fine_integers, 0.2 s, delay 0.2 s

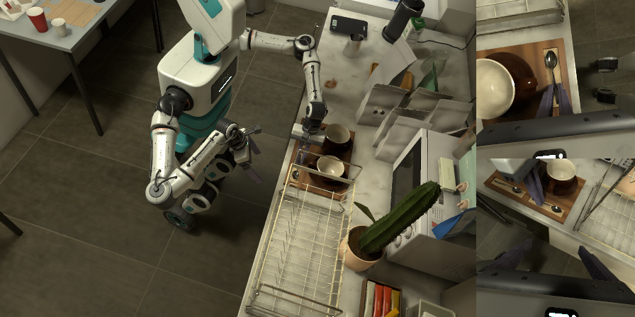R 392 -169 107, 43 25 -87, 49 -87 -1, 121. L 518 -4 27, 3 -21 -98, -98 -17 0, 12. Base. Camera 608 -906 1238, -22 53 -82, 89 46 6
39240,-16851,10721,-28151,-7316,-7457,12111,51821,-364,2671,22934,-19225,2433,1168,0,0,0

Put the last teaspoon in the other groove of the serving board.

39225,-16843,10743,-28150,-7318,-7457,12111,51820,-371,5089,22924,-19221,2440,1169,10,-5,-3
